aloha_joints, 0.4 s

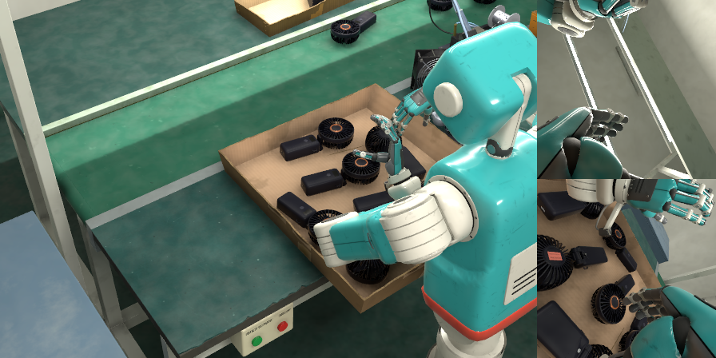R joints 63 56 -53 86 101 -73 -65, 386 -189 133, 14 -1 -99, 13 99 1, 55, tips 10 -2 82, 14 63 83, 2 63 82, -9 63 80, -18 63 70. L joints 51 6 -96 89 -88 -97 36, 354 -28 206, 76 55 34, -19 69 -69, 63, tips 10 5 82, 14 -67 83, 2 -67 83, -8 -67 80, -18 -66 69. Torso joints 314. Camera -444 731 1083, 62 -41 -67, -57 -82 -1
[0.893, 0.110, -1.672, 1.545, -1.539, -1.692, 0.624, 0.99, 0.010, 0.005, 0.082, 0.014, -0.067, 0.083, 0.002, -0.067, 0.083, -0.008, -0.067, 0.080, -0.018, -0.066, 0.069, 1.105, 0.986, -0.920, 1.504, 1.771, -1.267, -1.135, 0.86, 0.010, -0.002, 0.082, 0.014, 0.063, 0.083, 0.002, 0.063, 0.082, -0.009, 0.063, 0.080, -0.018, 0.063, 0.070, 0.314]

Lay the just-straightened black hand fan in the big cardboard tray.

[0.893, 0.110, -1.672, 1.545, -1.539, -1.691, 0.623, 0.99, 0.010, 0.006, 0.082, 0.013, -0.067, 0.082, 0.003, -0.067, 0.082, -0.008, -0.068, 0.080, -0.019, -0.067, 0.068, 1.124, 0.992, -0.911, 1.514, 1.778, -1.290, -1.117, 0.86, 0.010, -0.002, 0.082, 0.014, 0.063, 0.083, 0.002, 0.063, 0.082, -0.009, 0.063, 0.080, -0.018, 0.064, 0.070, 0.314]
